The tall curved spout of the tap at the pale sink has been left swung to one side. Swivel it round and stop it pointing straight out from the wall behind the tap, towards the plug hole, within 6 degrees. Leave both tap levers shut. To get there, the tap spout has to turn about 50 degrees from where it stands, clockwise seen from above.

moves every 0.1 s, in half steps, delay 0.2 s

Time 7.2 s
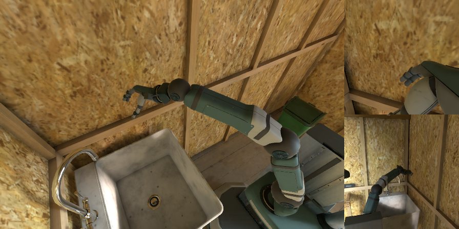C548 R450613363433571478454484587079t515500625i521594625m504594625e579610317

R430558438486494503500
R432558439486496503500
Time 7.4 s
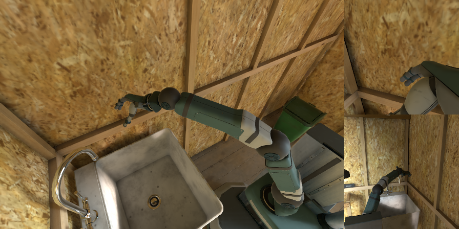C548 R442620357433569473452488587079t515500625i521594625m504594625e573613317

R433558437486496503500
R438554441488496504500
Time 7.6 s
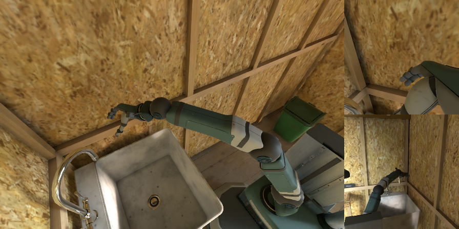C548 R436624351433567469451491587079t515500625i521594625m504594625e567616317

R446550446489496503500
R462536462492498502500
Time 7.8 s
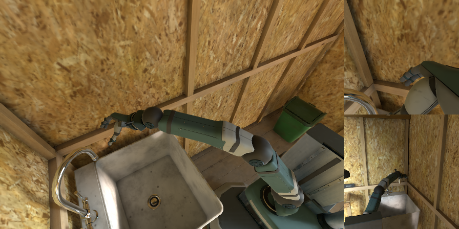C548 R426632343433564464449496586079t515500625i521594625m504594625e562620316

R478524479
R490510489
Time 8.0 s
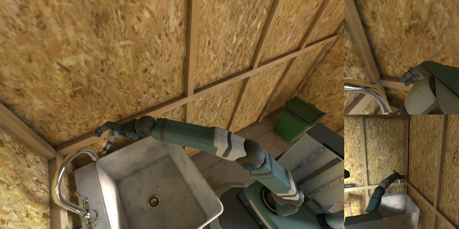C548 R421637338433563461448498586079t515500625i521594625m504594625e557624315

R498502496499500502500
hold
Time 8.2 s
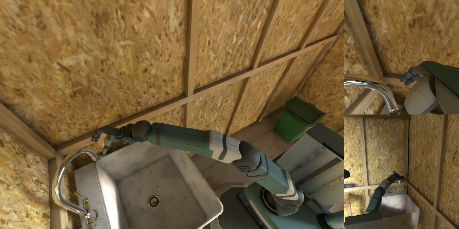C548 R417641335433561459448500585079t515500625i521594625m504594625e555626315

hold
R482518496500498500500t500504500i500494500m500494500
